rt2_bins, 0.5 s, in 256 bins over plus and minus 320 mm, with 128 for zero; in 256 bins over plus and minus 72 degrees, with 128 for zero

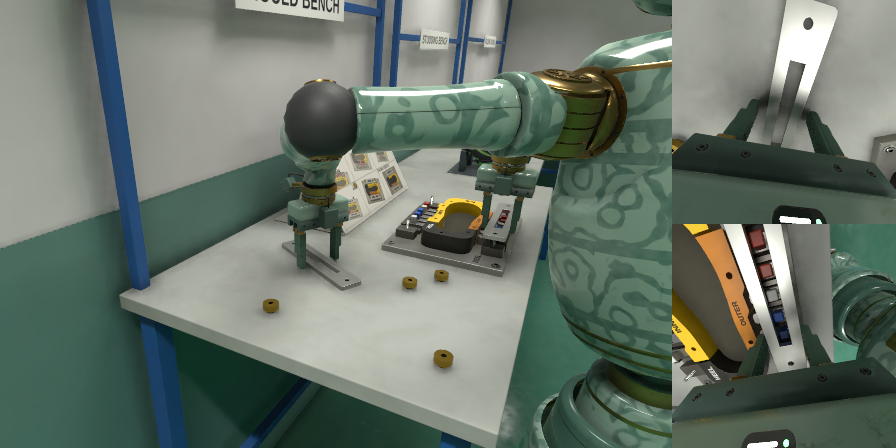R 320 79 65, 0 -1 -100, -77 -64 1, 46. L 397 458 16, -1 0 -100, 21 -98 0, 67. Base. Camera -360 749 409, 85 -37 -37, -39 -92 3

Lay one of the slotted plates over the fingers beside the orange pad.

0 128 128 127 128 128 128 172 128 128 127 128 128 128 99 128 128 128
